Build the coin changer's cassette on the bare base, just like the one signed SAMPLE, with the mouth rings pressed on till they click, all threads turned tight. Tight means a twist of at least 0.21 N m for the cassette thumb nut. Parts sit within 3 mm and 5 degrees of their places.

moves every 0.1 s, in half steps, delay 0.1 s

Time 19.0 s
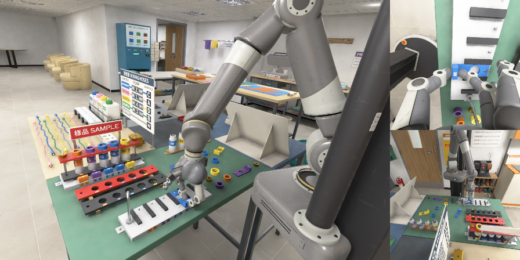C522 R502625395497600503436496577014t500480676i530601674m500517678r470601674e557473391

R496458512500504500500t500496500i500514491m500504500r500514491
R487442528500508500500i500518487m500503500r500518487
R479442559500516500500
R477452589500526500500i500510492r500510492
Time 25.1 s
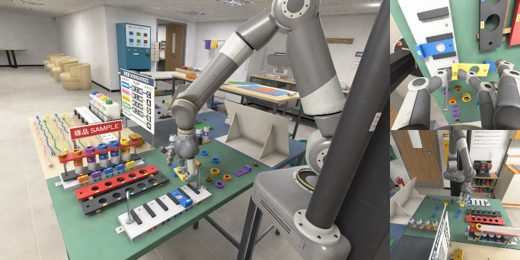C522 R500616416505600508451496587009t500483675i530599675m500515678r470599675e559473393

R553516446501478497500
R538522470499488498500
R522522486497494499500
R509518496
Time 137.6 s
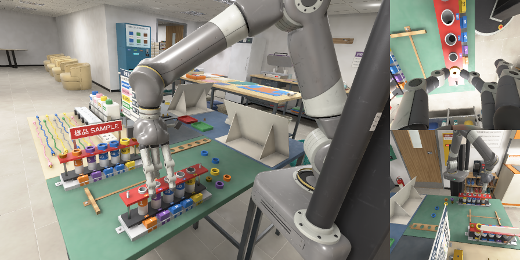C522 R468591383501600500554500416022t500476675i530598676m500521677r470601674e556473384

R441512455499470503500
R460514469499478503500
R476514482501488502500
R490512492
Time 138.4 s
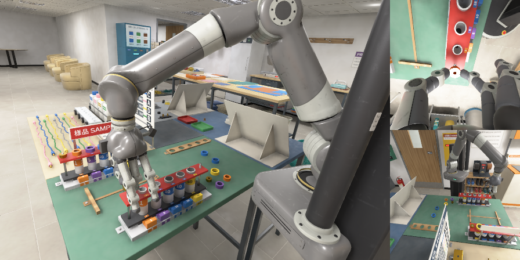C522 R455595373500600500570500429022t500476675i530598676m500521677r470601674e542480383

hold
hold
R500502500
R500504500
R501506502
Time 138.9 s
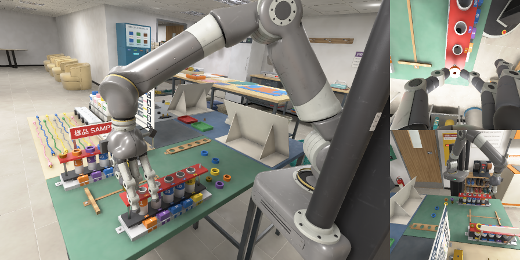C522 R455596373500600500570500429022t500476675i530598676m500521677r470601674e542480383

R503508501
R502510499
R500512500
R500512500e496502493
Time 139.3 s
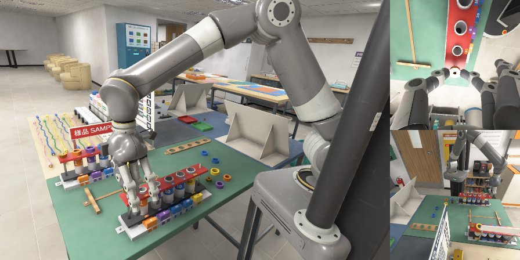C522 R456598373500600500570500429022t500476675i530598676m500521677r470601674e542481384

R500510500
R500510500
R501510502
R501508502
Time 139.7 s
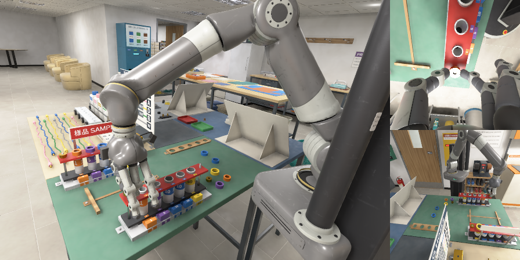C522 R455601373500600500571500429022t500476675i530598676m500521677r470601674e540482383

hold
hold
R501500502500544500500
R500500500500588500500
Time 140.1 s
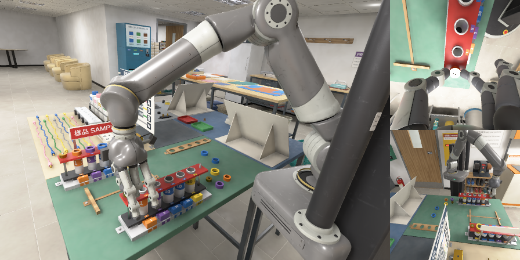C522 R455601373500600500567500426022t500476675i530598676m500521677r470601674e540482383

R500500500500602500500
R500500500500602500500
R500500500500604500500e500500467
R500500500500606500500
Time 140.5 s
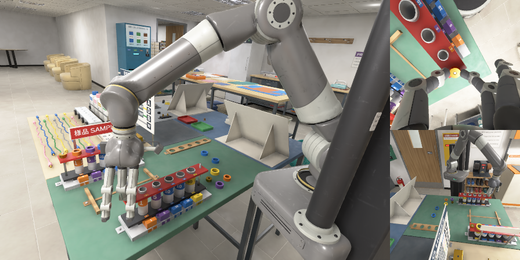C522 R455602373500600500495500400022t500476675i530598676m500521677r470601674e540481378

R500498500500606500500
R498500501500606500500
R498500501500606500500
R498498501500608500500
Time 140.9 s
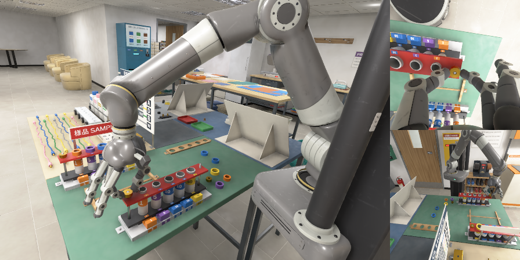C522 R455602373500600500423500436022t500476675i530598676m500521677r470601674e540482372

R498500501500608500500e497502466
R498500501500606500500
R498500501500606500500
R498500501500608500500
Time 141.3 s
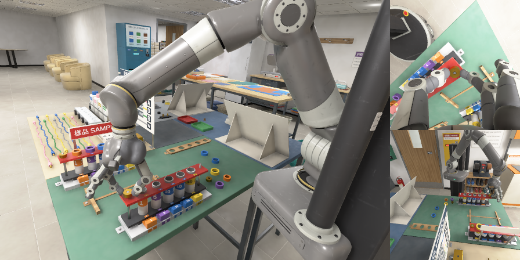C522 R455602373500600500403500525022t500476675i530598676m500521677r470601674e540482364

R498500501500606500500
R499500503500606500500
R499498503500608500500e500510460
R498498501503608501500
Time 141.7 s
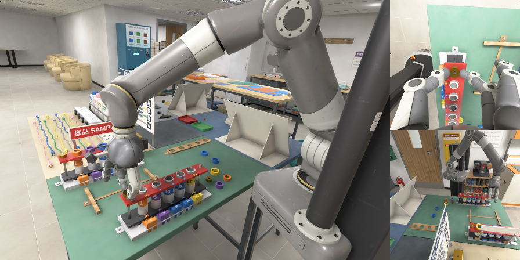C522 R455601373500600499445501583022t500476675i530598676m500521677r470601674e540483359

R500500500503606501500
R501500502500608500500
R501500502500612500500
R501500502500612500500
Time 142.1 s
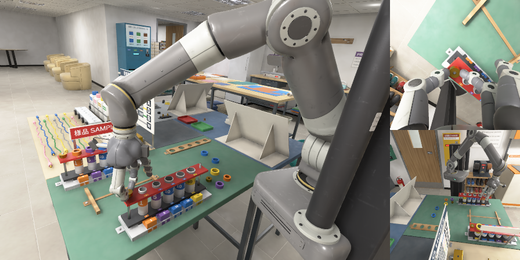C522 R456602373500600500536500593022t500476675i530598676m500521677r470601674e539486348

R501498502500612500500t500509497m500488496r500499500
R500500500502600499500t500504499m500495499e495524453
R500500500502586499500t500499500m500501500r500501500
R501498502502572499500t500498500m500502500r500501500e498514475
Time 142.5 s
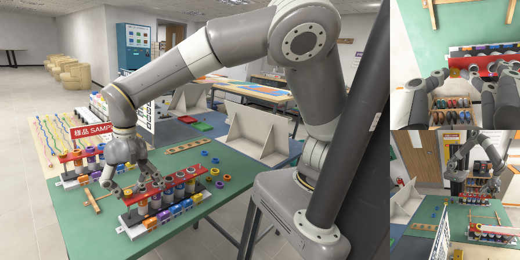C522 R456602373500600500588500548023t500475675i530598676m500522678r470599674e539490341

R501494502502542499500t500497500m500502500
R500492500502502496500e498496511
R500494500501448494500
R498498501502404496500i500513492m500502500r500512493
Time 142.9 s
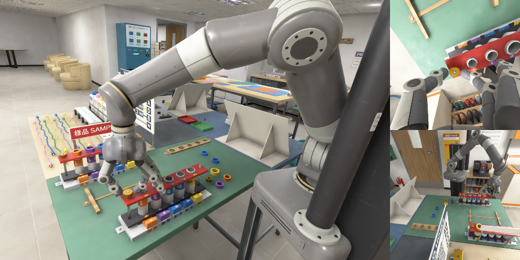C522 R456600373502600501595498532028t500473675i530598676m500524678r470601674e538491339

R500498500502388499500i500520487m500502500r500513491
R501498497500386500500t500499500i500520487m500502500r500511492
R500500500500388500500i500514489r500513490
R501500502500390500500i500508493m500501500r500515488
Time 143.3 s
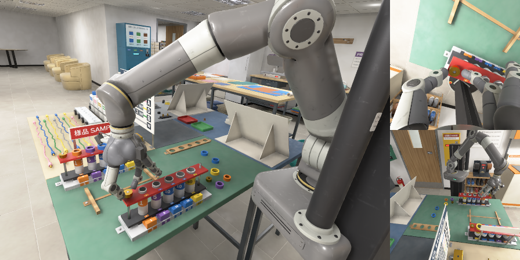C522 R455600373501600504538496592030t500472676i530618663m500526678r470610669e539486348

R502498499500390500500i500505495
R500498500500392500500e507486532
R500500500500394500500
R500500500500394500500i500501499
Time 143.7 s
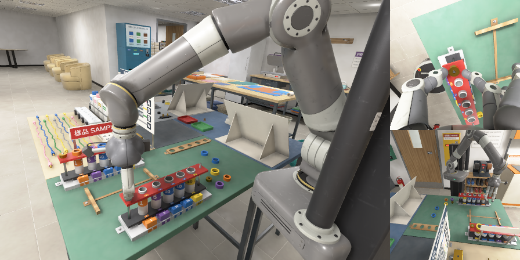C522 R455600373498600504455496589031t500471676i530624657m500526678r470623658e541482356

R501500502500396500500
R501498502499398498500
R500498500499398498500
R500500500500398500500e502498528
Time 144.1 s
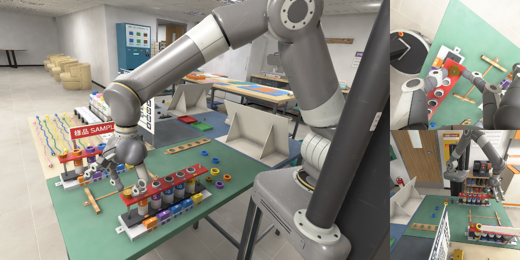C522 R455600373496600501404496529032t500471676i530624657m500526678r470624658e542480364

R502500499500398500500
R502500499500398500500
R499500503500398500500
R499500503500400500500
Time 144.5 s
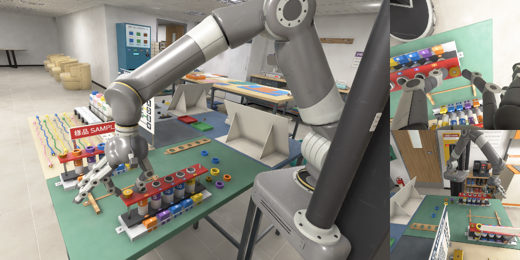C522 R455600373496600499413496451032t500471676i530624657m500526678r470624658e542480371

R500498500499400498500
R502500499499398498500e494504523
R502500499500398500500
R500500500500398500500
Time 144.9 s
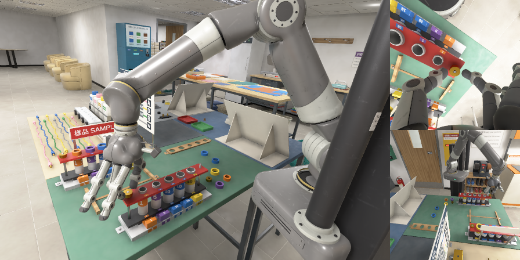C522 R455600373499600496483496402032t500471676i530624657m500526678r470624658e541481379

R501500502500398500500t500501500m500499500
R501506502500398500500t500504500m500495500
R500512500500396500500
R500512500499424498500t500504500m500495500e490512514
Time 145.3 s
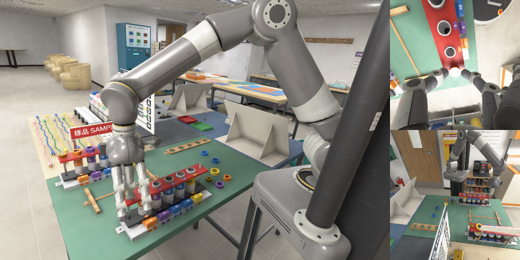C522 R456601373502600497551497414027t500473676i530624657m500524678r470624658e540482384

R500506500500468500500t500499500m500499500
Rt500504499i500499502m500492498r500499500
R500498500500500500500t500508498i500496504m500486495r500496504
Rt500511496i500493506m500483493r500492506
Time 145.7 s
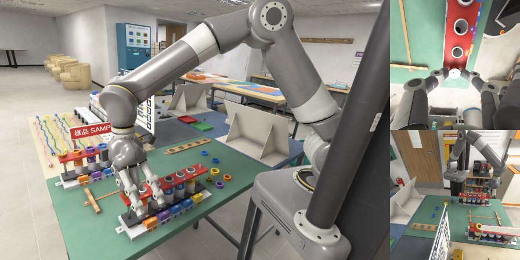C522 R456602373503600497571496430023t500475676i530624658m500521678r470620661e539484386

Ri500493506r500492506
R500498500500528500500t500511496i500492506m500482493r500492506
R499498498500572500500i500492506r500492505
R501498497500596500500i500492506r500492505
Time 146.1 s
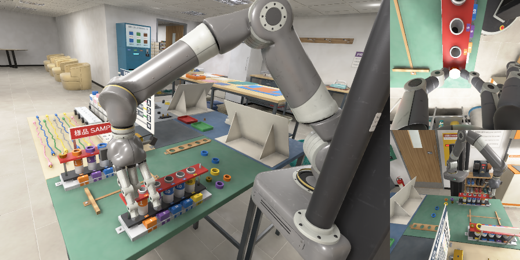C522 R456602373503600497558496419022t500476675i530615665m500521678r470612667e539483385

R501498497500602500500i500492505r500492505
R499498498500604500500i500492505m500483494r500492505
R500498500500602500500i500492505r500493504e507492467
R500498500501602502500i500492504r500496502
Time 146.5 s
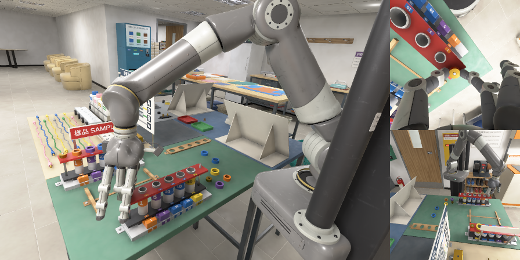C522 R456602373500600496483496402022t500476675i530606671m500521678r470602673e540482381

R500498500501602502500
R500498500500602500500i500496502r500498501
R500498500500602500500i500496502r500498501
R500498500500602500500
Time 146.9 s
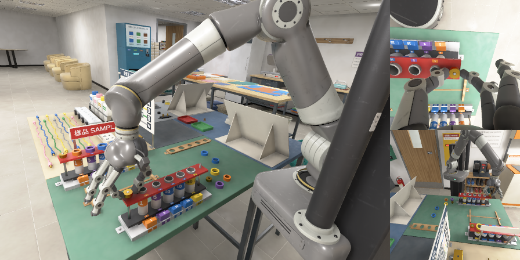C522 R455602373497600498418496443022t500475675i530599675m500520678r470599675e541481373

R500498500500602500500
R500498500500602500500e499502462
R500498500500602500500
R500498500500602500500
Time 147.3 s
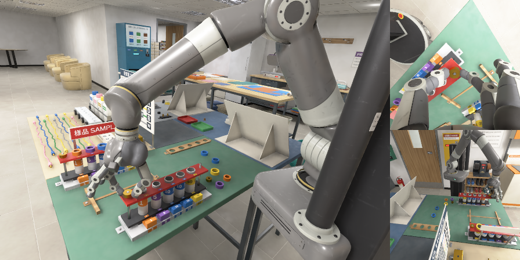C522 R455602373496600501402496520022t500475675i530596676m500520678r470598675e542481366

R500498500500602500500
R500498500500604500500
R500498500500606500500e496512457
R502498499500606500500
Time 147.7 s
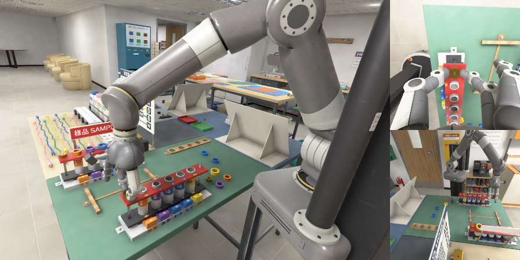C522 R455602373498600503447497584022t500475675i530596676m500520678r470598675e541482359

R502498499502608499500
R503498501502610499500
R502498499500610500500
R502498499500612500500
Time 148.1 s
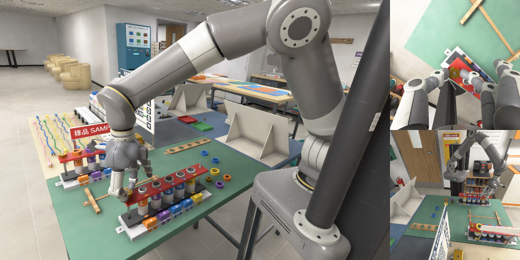C522 R455602373501600504528496596022t500476675i530596676m500521678r470598675e539486350

R502498499500612500500t500509497i500499500m500487495r500499500
R502498499500612500500t500503499m500496499e492526455
R502496499500604500500t500499500i500501500m500501500r500501500
R502490499501564502500t500498500i500501500m500502500r500501500
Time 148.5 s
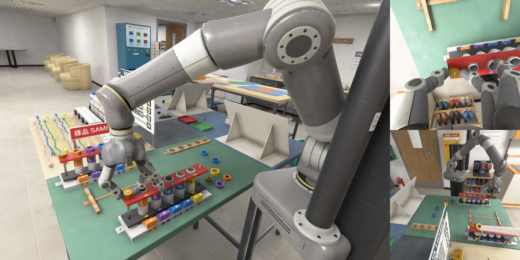C522 R456602373504600501591496541023t500475675i530595676m500521678r470597676e537491341

R503486501501514504500t500497500m500503500e512484511
R501490502501464502500e510474537
R499496503501428497500t500499500i500507497m500503500r500506497e504480538
R498500501501408497500i500516491r500514491
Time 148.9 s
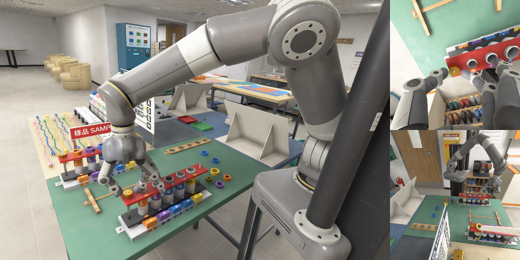C522 R456600373502600501591497542029t500472676i530596676m500525678r470598675e539489342

R500500500502396499500t500499500i500516490r500519487
R502498499500390500500i500514491r500518487
R502498499500388500500i500513490r500513490
R500500500500390500500i500511491r500508494
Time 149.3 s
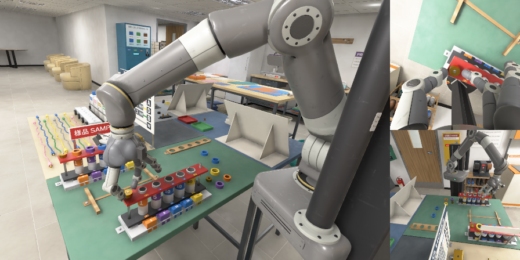C522 R456600373501600504532496595032t500471676i530616665m500526678r470618662e540485350

R500500500499392498500i500505496
R501500502499394498500i500505496r500502498e507488532
R501498502500394500500i500505496
R502498499500394500500r500501499
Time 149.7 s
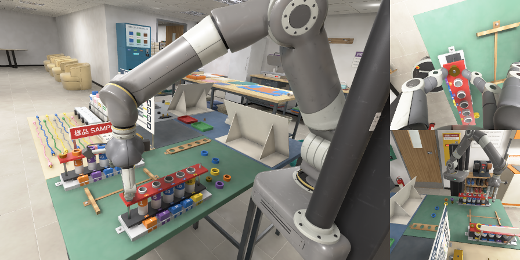C522 R455600373498600504450496587032t500471676i530622659m500526678r470623658e541482358

R500500500498396501500r500504496
R500500500498398501500
R500500500500398500500
R500498500500400500500e500500526
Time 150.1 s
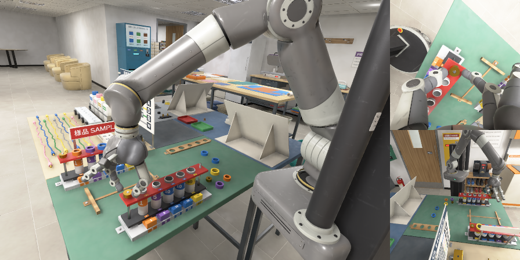C522 R455600373496600501401496513032t500471676i530624657m500526678r470622659e543480368

R500498500499400498500
R501500502500402500500
R501500502500404500500
R500500500500404500500
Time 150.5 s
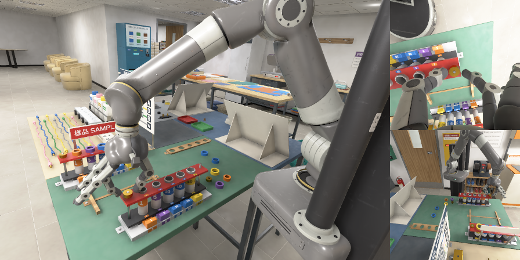C522 R456600373497600498420496440032t500471676i530624657m500526678r470622659e542480374

R500500500500402500500
R500500500500400500500
R500500500500398500500e493506522
R500500500500398500500
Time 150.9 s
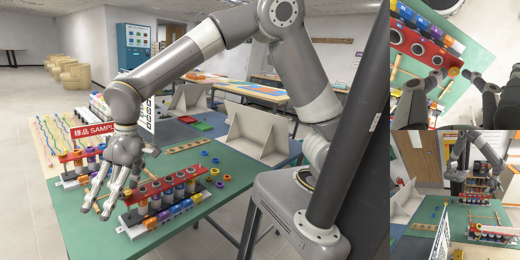C522 R455600373499600496475496403032t500471676i530624657m500526678r470622659e542481380

R500500500500398500500t500502500m500497500r500503497
R501506502500398500500t500504500m500494500
R501512502500396500500t500504500
R502512499499426498500t500504500m500494499r500503497
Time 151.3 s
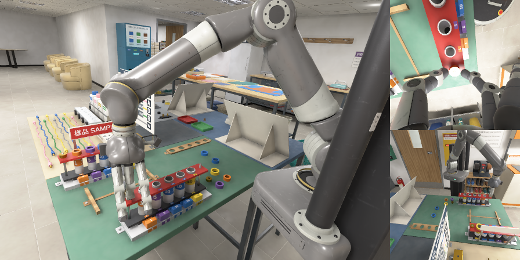C522 R456601373502600497553496415026t500473676i530625657m500523678r470621660e540482385

R500504500500472500500t500501500m500498499
Rt500505499i500498502m500491497r500502498
Rt500509497i500493506m500485494r500498502
Rt500512496m500482493r500494505
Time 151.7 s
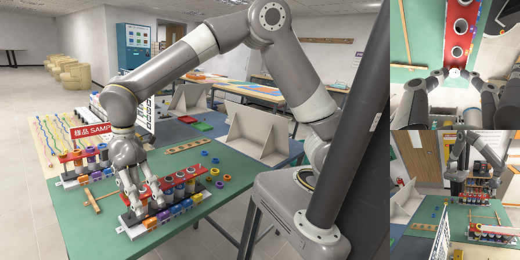C522 R456602373502600497571496429024t500474676i530624658m500521678r470620661e539484388

R500500500500532500500t500511496i500492506r500492506
R500500500500574500500t500511496i500492506m500482494r500492506e502494477
R500500500500598500500i500492506r500494504
R500498500500602500500i500492505r500495503
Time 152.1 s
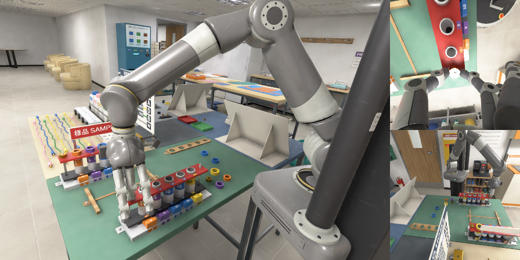C522 R456602373501600496540496408022t500475675i530614666m500521678r470612668e539483385

R500500500500602500500i500492505r500496503
R500500500500604500500i500493504r500494503
R500498500500602500500i500492504
R500500500500602500500r500500499e504494466
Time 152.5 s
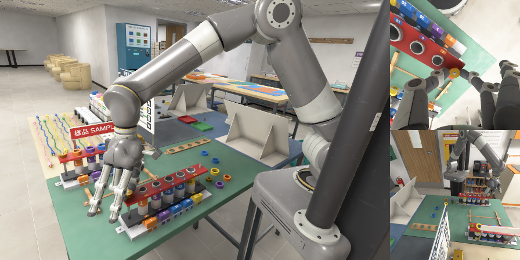C522 R455602373498600496462496408022t500475675i530604672m500520678r470605672e541481380

R500500500500602500500i500494503r500506496
R502498499500602500500i500494503
R500500500500602500500
R500500500500602500500
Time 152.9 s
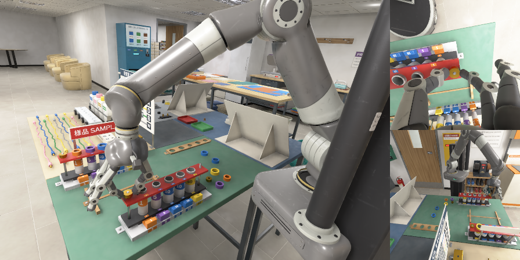C522 R455602373496600498407496463022t500475675i530597676m500520678r470602674e542480373

R502498499500602500500
R500500500500602500500e500504460
R500500500500602500500
R502498499500602500500
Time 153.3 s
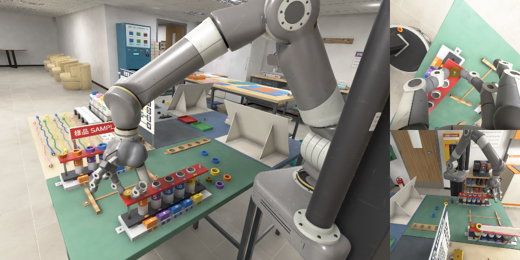C522 R455602373496600501409496540022t500475675i530595676m500520678r470603674e542481365

R502498499500604500500
R502500499500608500500
R502500499500608500500
R500498500500608500500e491516458
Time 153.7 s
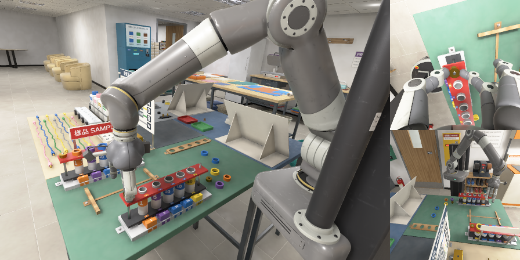C522 R455602373499600503468496595022t500475675i530595676m500520678r470603674e541483358

R500498500500608500500
R499500498500610500500
R500500500500612500500
R502498499500612500500t500508498m500488496r500504498
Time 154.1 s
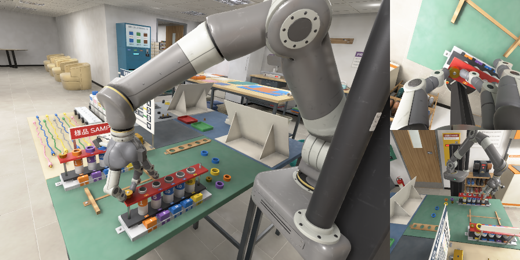C522 R456602373502600503550496587022t500475675i530595676m500520678r470603674e539486349

R502498499500612500500t500502499m500496499r500501499
R500498500500602500500t500499500m500501500r500499500
R500492500499558503500t500498500m500502500r500499501
R500486500499508503500t500497500m500503500e510488508
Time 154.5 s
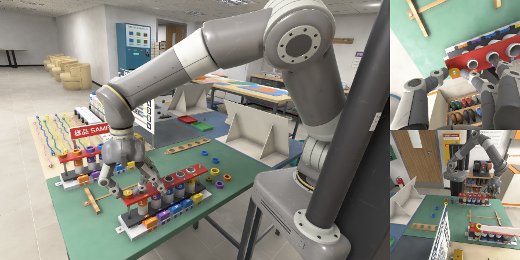C522 R456602373503600501597497526026t500474676i530595676m500522679r470603673e537491342

R501490502500460500500e508480531
R501498502501426497500t500499500i500511494m500504500r500508495
R500500500501408497500i500517491r500511492
R500498500502396499500i500520488m500502499r500509494
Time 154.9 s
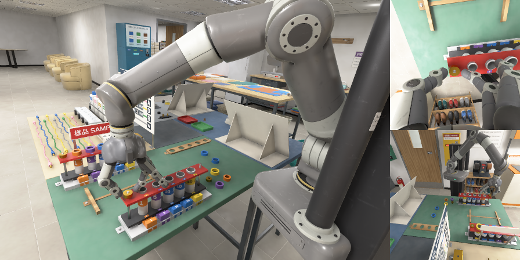C522 R456600373503600502581496559031t500471676i530600674m500526679r470607671e539488346

R500498500500390500500i500516489r500512491
R500498500500388500500i500513490r500510492
R500500500500388500500i500509493r500506495
R500500500498392501500r500505496
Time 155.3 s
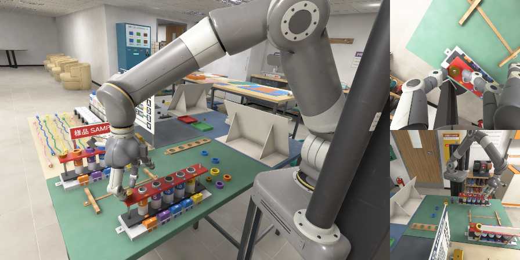C522 R455600373501600504508496600032t500471676i530621660m500527678r470617664e540484354

R501500502498394501500i500502498
R501498502500394500500e507490529
R502498499500394500500r500505495
R501500497500396500500i500503497
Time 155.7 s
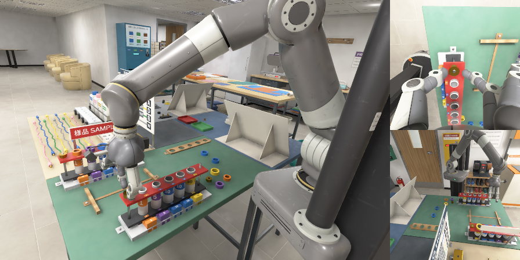C522 R455600373497600503424496565032t500471676i530622660m500527678r470621660e542480364

R501500502500398500500r500504496
R501500502500398500500r500503497
R500498500500398500500r500503497
R500498500499402498500
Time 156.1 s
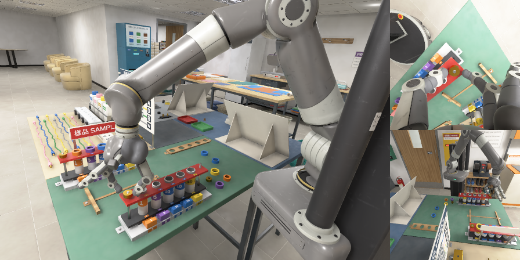C522 R455600373496600500400496491032t500471676i530622659m500527678r470620661e543479371

R500500500499402498500r500503497e497502524
R500502500500402500500r500503497
R500500500500404500500r500506494
R501498502500404500500
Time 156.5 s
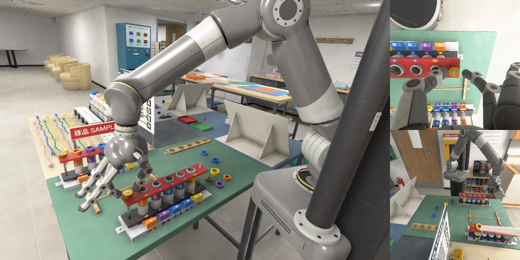C522 R455600373497600497428496431032t500471676i530622659m500527678r470618663e542480376

R501500502500400500500
R500500500500398500500
R500500500500398500500
R500502500500400500500t500503500i500503498m500497500e492508520
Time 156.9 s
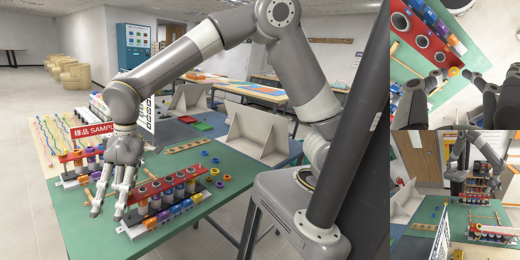C522 R456600373500600496507496400032t500471676i530622659m500527678r470619662e541482384

R500506500500398500500t500505500m500496500
R502512499500398500500m500496500
R501510502500430500500t500505500m500496500
R500504500500474500500t500499500m500496500
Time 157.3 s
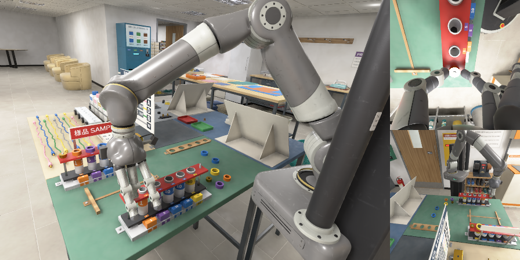C522 R456602373502600497567496426025t500475676i530624657m500523678r470619662e539483388

R501502497t500502499m500497499
Rt500506498i500496504m500491497r500503497
R500502500500504500500t500512496i500493506m500486495r500499501
R500500500500536500500t500513496i500493506m500484494r500495504
